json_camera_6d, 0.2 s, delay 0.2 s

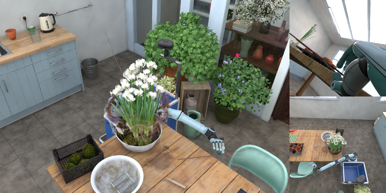R 585 450 2005, 2 87 -49, 10 -49 -87, 5, tips 20 38 128, 21 71 130, 7 52 89, -12 48 79, -25 46 71. Camera 2360, 0 -79 -61
{"arm": {"position": [0.585, 0.450, 2.005], "rotation": [0.995, 0.034, 0.092, 0.097, -0.488, -0.867], "gripper": 0.005, "thumb": [0.020, 0.038, 0.128], "index": [0.021, 0.071, 0.130], "middle": [0.007, 0.052, 0.089], "ring": [-0.012, 0.048, 0.079], "little": [-0.025, 0.046, 0.071]}}

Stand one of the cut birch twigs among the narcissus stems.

{"arm": {"position": [0.585, 0.450, 2.005], "rotation": [0.995, 0.034, 0.092, 0.097, -0.488, -0.867], "gripper": 0.000, "thumb": [0.020, 0.043, 0.128], "index": [0.022, 0.063, 0.130], "middle": [0.007, 0.052, 0.089], "ring": [-0.012, 0.048, 0.079], "little": [-0.025, 0.046, 0.072]}}
